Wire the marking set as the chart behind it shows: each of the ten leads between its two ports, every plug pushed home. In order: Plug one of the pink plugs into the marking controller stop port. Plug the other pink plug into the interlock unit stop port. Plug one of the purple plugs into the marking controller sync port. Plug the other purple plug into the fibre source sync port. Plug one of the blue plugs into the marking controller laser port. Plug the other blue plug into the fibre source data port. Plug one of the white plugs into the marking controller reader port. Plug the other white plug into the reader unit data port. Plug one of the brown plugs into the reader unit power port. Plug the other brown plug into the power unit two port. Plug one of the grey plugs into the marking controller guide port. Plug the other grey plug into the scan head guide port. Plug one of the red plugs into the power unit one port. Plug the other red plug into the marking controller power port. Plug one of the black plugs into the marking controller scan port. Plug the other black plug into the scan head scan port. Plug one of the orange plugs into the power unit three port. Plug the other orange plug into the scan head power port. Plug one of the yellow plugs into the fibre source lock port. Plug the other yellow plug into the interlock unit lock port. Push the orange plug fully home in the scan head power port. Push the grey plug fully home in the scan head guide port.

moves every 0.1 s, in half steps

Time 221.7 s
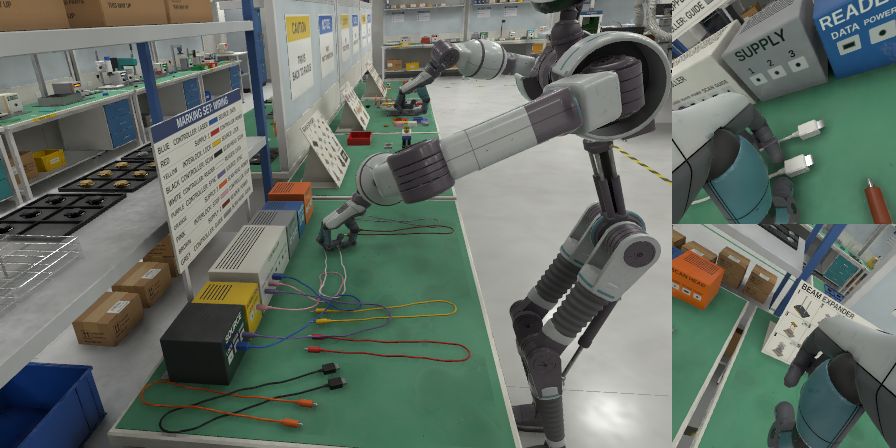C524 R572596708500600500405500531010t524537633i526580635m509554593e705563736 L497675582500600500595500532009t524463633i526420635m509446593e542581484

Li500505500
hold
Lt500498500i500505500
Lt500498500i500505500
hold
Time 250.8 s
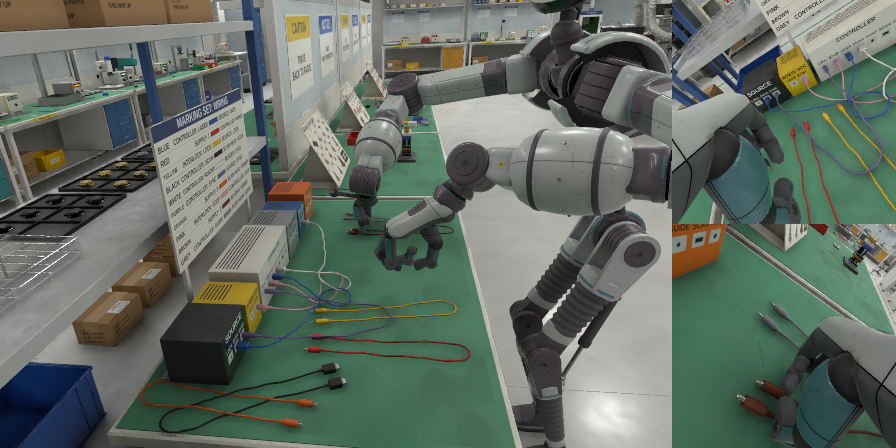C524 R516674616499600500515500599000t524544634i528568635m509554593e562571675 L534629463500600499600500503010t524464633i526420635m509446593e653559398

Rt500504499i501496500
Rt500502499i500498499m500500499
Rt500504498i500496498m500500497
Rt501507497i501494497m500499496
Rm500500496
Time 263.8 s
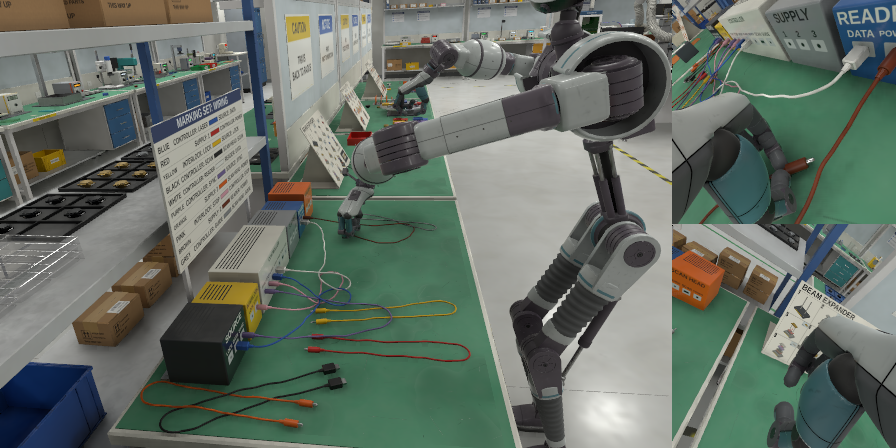C524 R571596708500600500405500531011t525536633i526580635m509554593e704563736 L507675605501600500551500586000t524454632i528433634m509446588e537579525

L497466497500498500500i500502500m500500496e494476493
L494452489500492500500m500500497e492470488
L482444471500480500500t500498499m500499498e494472478
L468450451501466498500e496484468
L452468431501452498500t500496499i500503499m500499499e497494464
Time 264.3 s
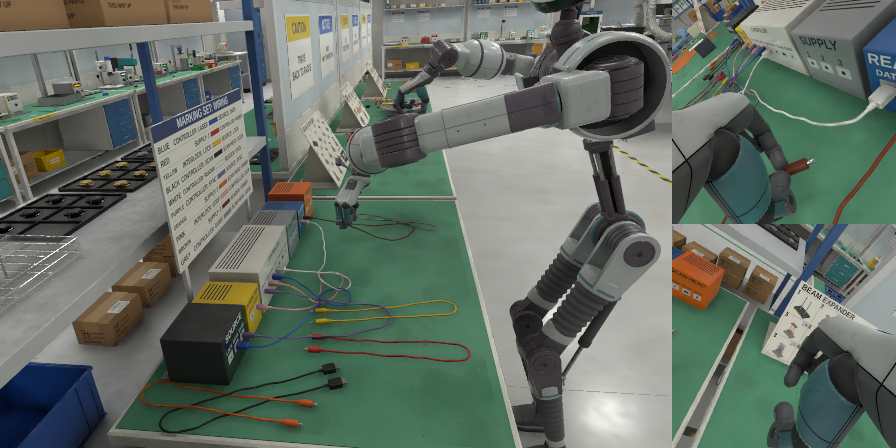C524 R571596708499600500405500531011t525536633i526580635m509554593e704563736 L504663599500600500538500592000t524455633i528433635m509445583e535573520

L446488424501446498500m500499498e497488471
L449496430498450499500t501495498i501504498m500499497e496480479
L459494447500460500500t501495498i501505498e497482486
L476500462498474499500t501494497i501506497m500500498e499492491
L486498477498486499500e500490496
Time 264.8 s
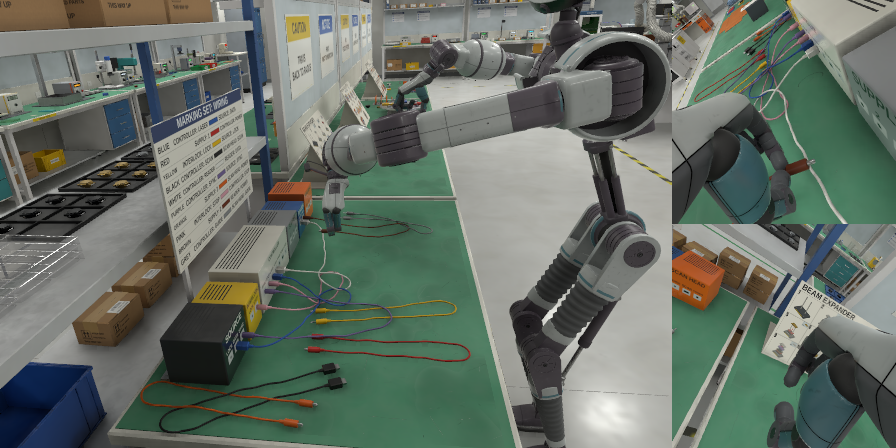C524 R571596708500600500405500531011t525536633i526580635m509554593e704563736 L493662584501600501500499600000t524454633i528434635m509444580e534570514

L493500491500494500500t501494498e499492502
L497500497500498500500t501497499i501503499
L500500500i500502499m500500501
Lm500500502
Lm500500503
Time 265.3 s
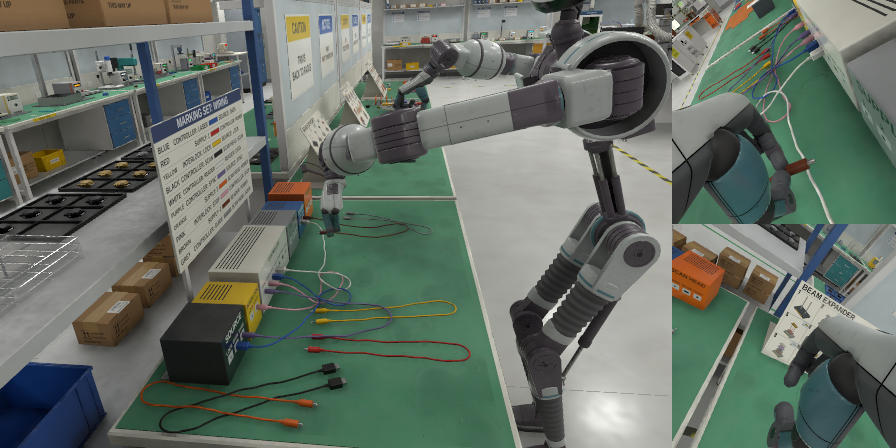C524 R571596708500600500405500531011t525536633i526580635m509554593e704562736 L492662582501600500497500600000t524454633i528434636m509444579e534569514

hold
L498498499
L497500501
L497500501
hold
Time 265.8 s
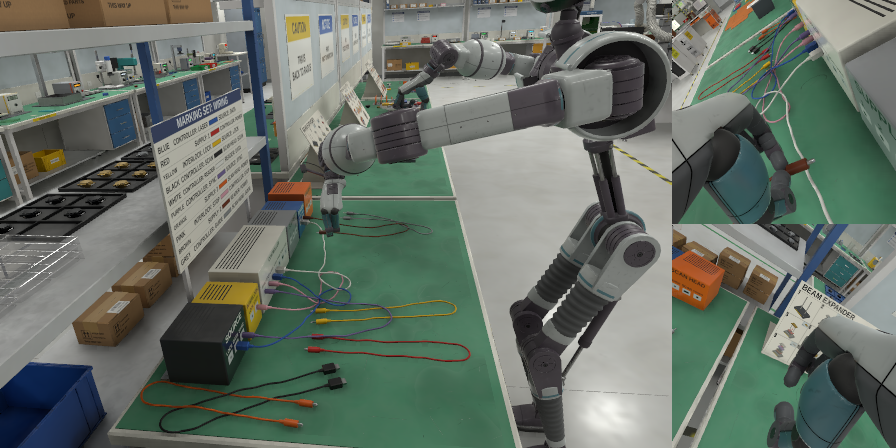C524 R571596708500600500405500531011t525536633i526580635m509554593e704562736 L492662582501600500497500600000t524454633i528433636m509444582e534569514

hold
L491502501499500502500
L480504501501502503500
L464508503500504504500
L455508504500504504500
L457510506500504504500i501504498m500501501
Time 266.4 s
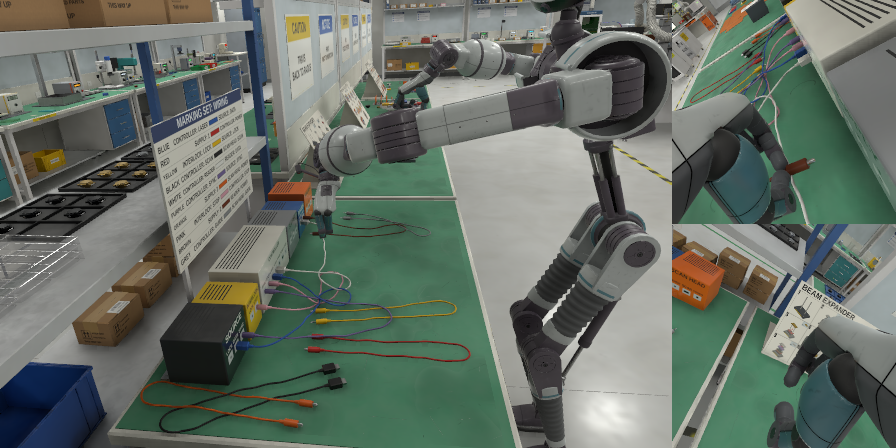C524 R571596708500600500405500531011t525536633i526580635m509554593e704562736 L485663583499600500499500600000t524454633i528433636m509444582e534570517

L464508505500502504500t501496498m500501500
L473506502500502504500t501495498i501505498m500500498
L483502500500502504500t501496498i501504498
L493502501t500497499i500503499e499492504
Lm500500501
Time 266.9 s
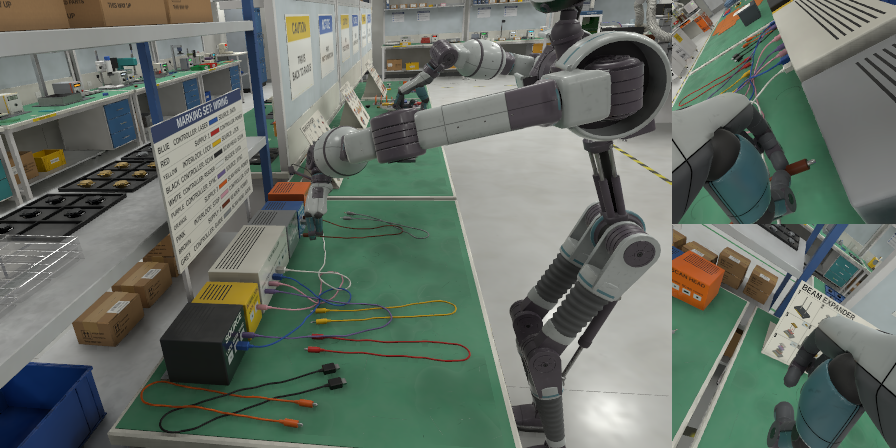C524 R571596708500600500405500531011t525536633i526580635m509554593e704563736 L479664583496600501501499600000t524454633i528434636m509445580e535570520

hold
Li501503498m500500502
hold
L496500500
L491500501500498500500
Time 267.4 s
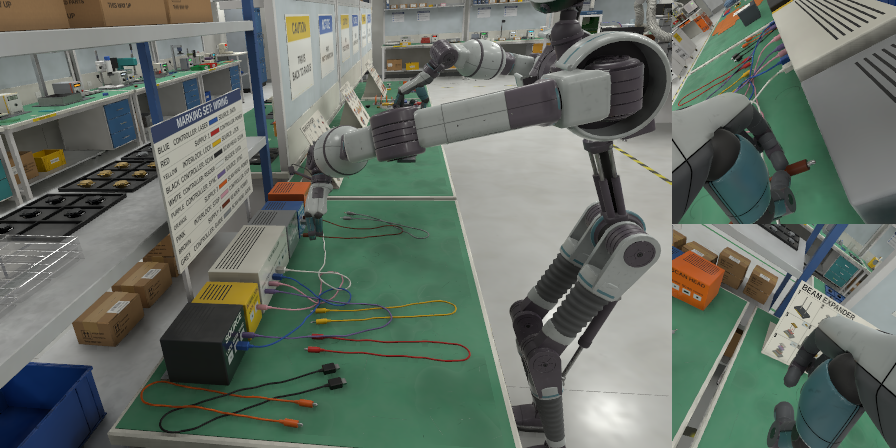C524 R571596708500600500405500531011t525536633i526580635m509554593e704563736 L478664583496600501501499600000t524454634i528434636m509445582e534570520

L484500502
L478500502502498501500
L477500504
L478500502
L484500502499500502500
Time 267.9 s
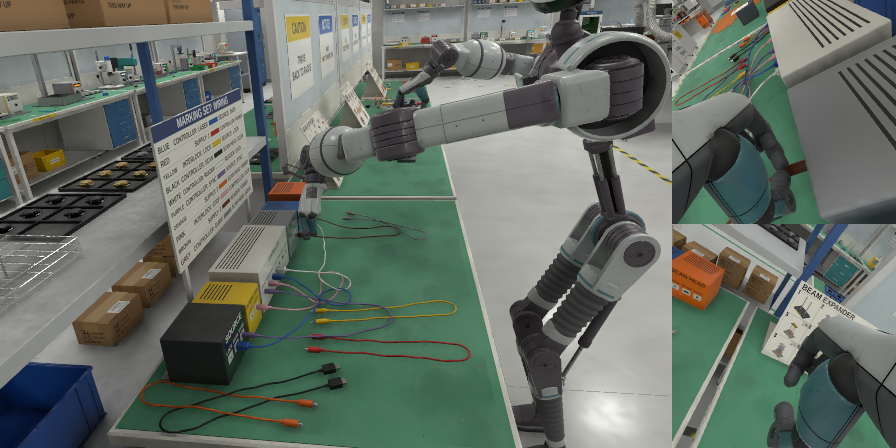C524 R571596708500600500405500531011t525536633i526580635m509554593e704563736 L473664584496600501500499600000t524454634i528434636m509445582e535571524

L490500503
L495500502t501496498
Lt501495498i500504498m500500499
Li500505498m500500498
Lt501494497i501506497m500500497
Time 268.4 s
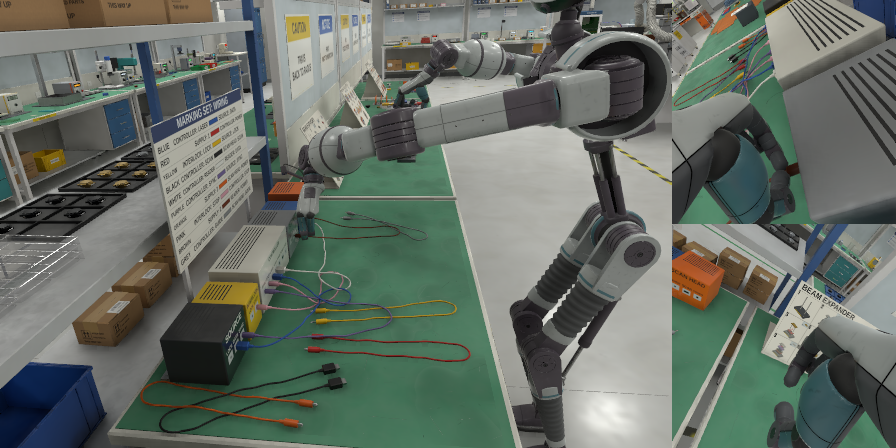C524 R571596708500600500405500531011t525536633i526580635m509554593e704563736 L472664585495600501500499600000t523454634i527433636m509445582e535571525

Lt502493496i502507496
L491500501t502489495i502510494
L482500501t502488494i502511493
L477500504
L477498504i503512493
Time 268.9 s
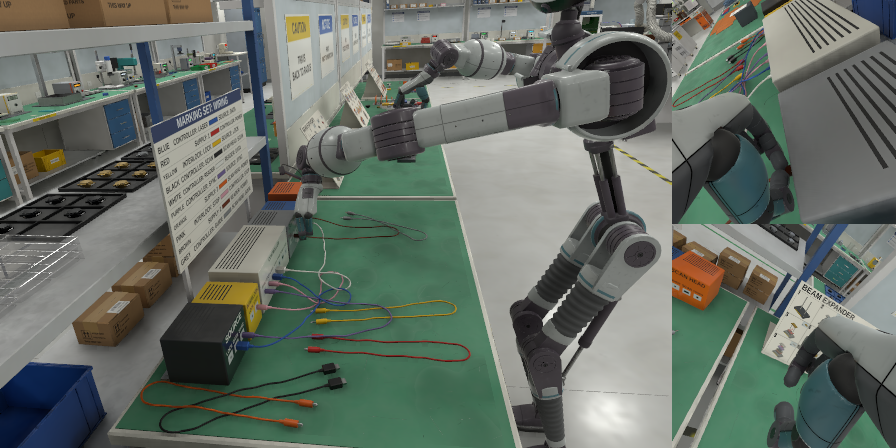C524 R571596708499600500405500531011t525536633i526580635m509554593e704563736 L470665585495600501500499600000t522452633i527433636m509445579e535571526

L482498501m500499499
hold
hold
hold
L490500504
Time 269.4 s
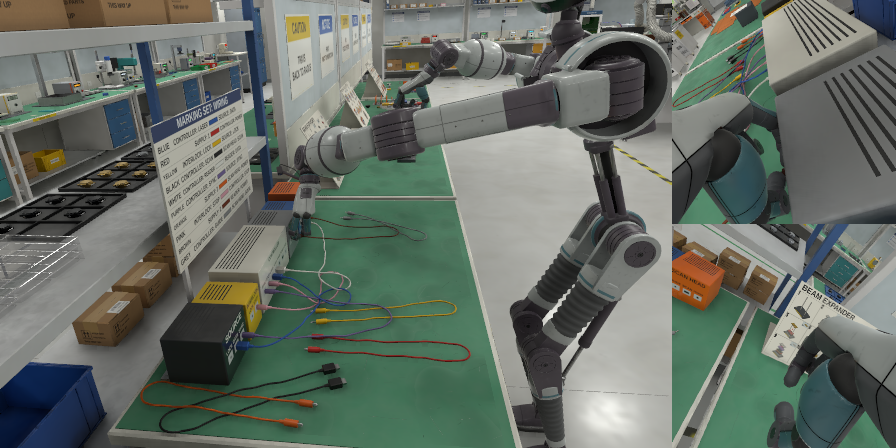C524 R571596708499600500405500531011t525536633i526580635m509554593e704563736 L469664584495600501499499600000t518452633i538434637m509444579e535571527

hold
L487500506
L483500506
hold
hold
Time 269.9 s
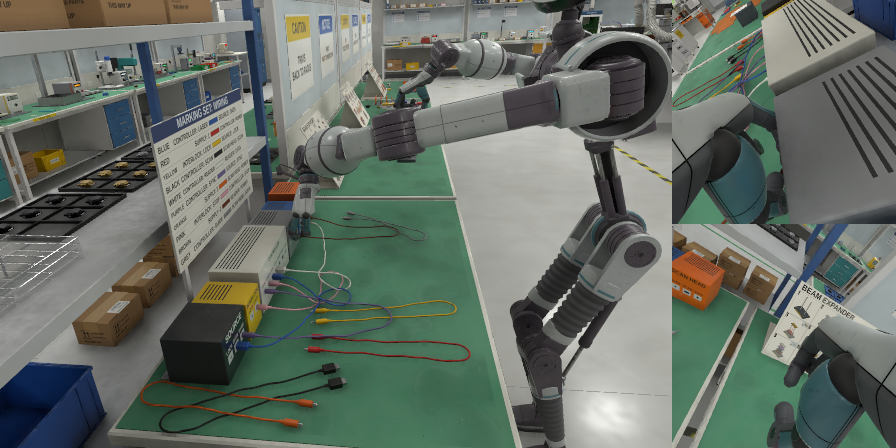C524 R571596708499600500405499531011t525536633i526580635m509554593e704563736 L469664584495600501499499600000t517452633i537434637m509444579e535572528

hold
L497500503
L506500502
L506500502
hold
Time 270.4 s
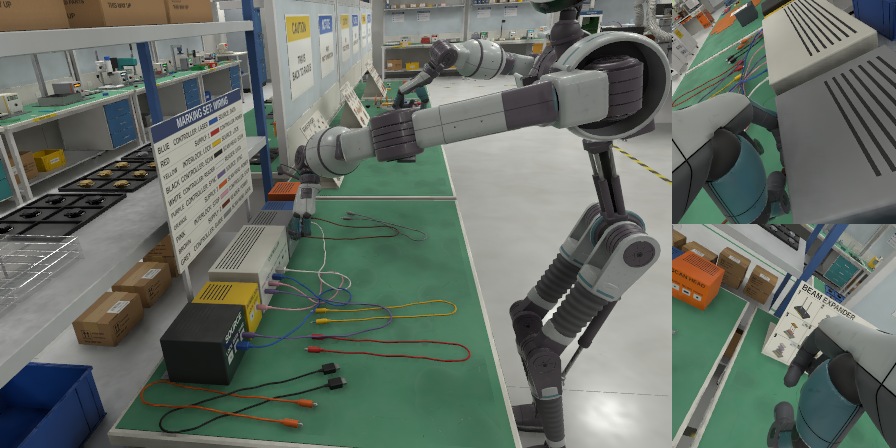C524 R570596708500600500405500531011t525536633i526580635m509554593e704563736 L469664584495600501499499600000t518452633i538434637m509444579e535571526

hold
Li492511493
Lt506494496i491506494m500501503
Lt506504499i493497497m500502509
Lt504509501i497489499m500500510
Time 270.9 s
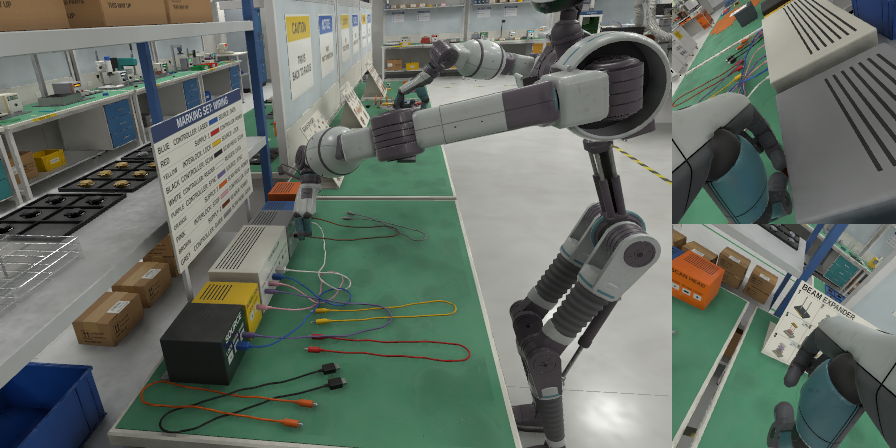C524 R571596708500600500405500531011t525536633i526580635m509554593e704563736 L470665585495600501500499600000t521455633i528432634m509446584e535572526

L497498501500500500500t504511501i498487500m500502510
Lt504511502m499500507
Lt502504499
Lt500500499
L503498499
